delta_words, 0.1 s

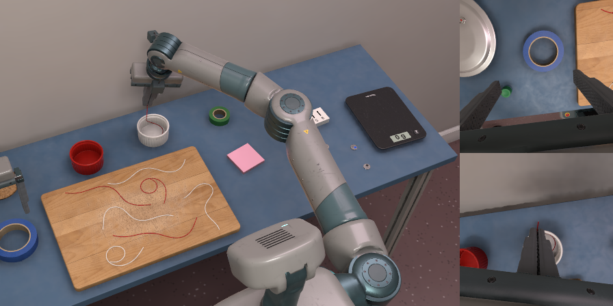R -135 1349 1285, -21 94 25, 97 16 19, 1. L -442 1293 847, 0 100 0, 90 0 44, 128. Camera 1463, 5 77 63, 100 -7 0

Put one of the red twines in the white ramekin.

R right 7 down 35 near 12 tipnear 4 tipright 4 open 2 L right 0 tipaway 0
